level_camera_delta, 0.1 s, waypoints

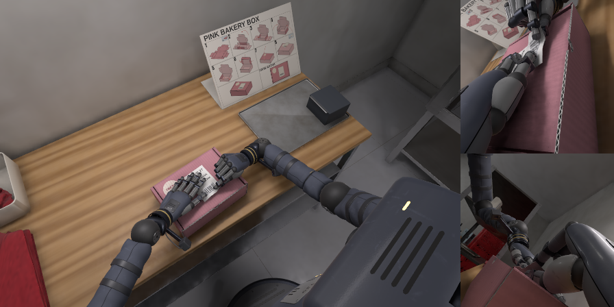R -45 831 407, -72 38 -58, -23 -92 -31, 0, tips 17 39 126, 17 50 125, 6 45 63, -10 43 56, -22 42 51. L -139 897 358, 12 96 25, -43 28 -86, 33, tips 55 -106 72, 27 -148 90, 4 -159 95, -18 -149 92, -40 -123 85. Base. Camera 1728, 0 84 54, 100 0 0

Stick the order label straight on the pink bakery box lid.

R499499501501500500500t500515494i501493497r500500500l501500500 L497516494493500502485t501502503i500509511m500510512r500507509l500501501
